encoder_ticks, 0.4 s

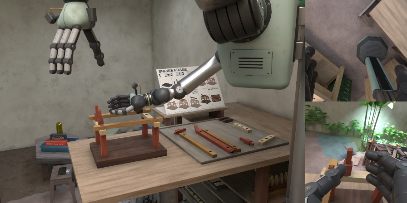R joints 50 51 -91 93 21 3 138, 661 -115 232, 72 67 -16, 69 -68 26, 31, tips 0 -25 145, 23 24 146, 0 24 146, -23 24 147. L joints -15 137 28 121 -67 41 -121, 429 316 485, 0 0 -100, 0 -100 0, 126, tips 0 76 145, 23 -74 147, 0 -74 147, -23 -74 147. Torso joints 926. Base. Camera -62 863 559, 46 -86 -24, -89 -46 -3
2617,2627,1017,3106,2283,2087,3622,31,0,-25,145,23,24,146,0,24,146,-23,24,147,1879,3612,2371,3428,1288,2512,667,126,0,76,145,23,-74,147,0,-74,147,-23,-74,147,926,0,0,2048

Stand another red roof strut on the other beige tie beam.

2715,2763,944,3197,2182,2082,3399,23,0,-22,145,23,20,146,0,21,146,-23,20,147,1878,3612,2371,3429,1289,2510,667,126,0,76,145,23,-74,147,0,-74,147,-23,-74,147,927,0,0,2048
